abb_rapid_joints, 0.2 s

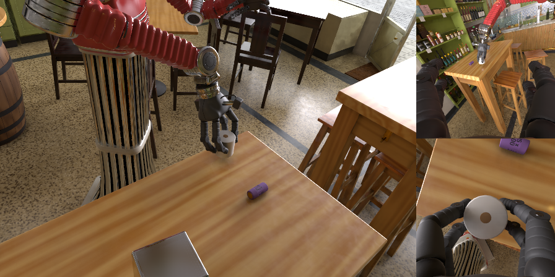R joints -45 108 22 116 -116 53 -14, 473 -470 1157, 38 -18 -91, -42 -91 0, 38, tips 19 -27 146, 18 27 146, -18 28 146, -18 -28 146. L joints 41 24 -17 89 118 -87 13, 495 78 1351, -19 -98 -7, -93 21 -32, 126, tips 18 74 147, 18 -74 147, -18 -74 147, -18 74 147. Torso joints 683. Camera 456 -1138 1723, -3 77 -64, 99 12 9
T_ROB_R: MoveAbsJ [-44.8,108.3,22.5,115.9,-115.8,53.5,-14.3], vmax, fine, tool0;
T_ROB_R: g_MoveTo 37.7;
T_ROB_R: Set_thumb [18.8,-26.6,146.0];
T_ROB_R: Set_index [18.4,27.1,146.2];
T_ROB_R: Set_middle [-18.4,28.4,146.3];
T_ROB_R: Set_ring [-18.4,-28.2,146.3];
T_ROB_L: MoveAbsJ [40.5,24.1,-16.8,88.5,117.9,-87.0,12.8], vmax, fine, tool0;
T_ROB_L: g_MoveTo 126.1;
T_ROB_L: Set_thumb [18.4,74.0,146.6];
T_ROB_L: Set_index [18.4,-74.1,146.5];
T_ROB_L: Set_middle [-18.4,-74.1,146.5];
T_ROB_L: Set_ring [-18.4,74.1,146.5];
Set_torso [683.2];

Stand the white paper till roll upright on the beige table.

T_ROB_R: MoveAbsJ [-49.3,111.5,23.5,116.1,-118.3,51.3,-8.9], vmax, fine, tool0;
T_ROB_R: g_MoveTo 23.2;
T_ROB_R: Set_thumb [18.4,-14.2,141.8];
T_ROB_R: Set_index [18.4,7.0,139.9];
T_ROB_R: Set_middle [-18.4,8.2,139.9];
T_ROB_R: Set_ring [-18.4,-7.5,139.9];
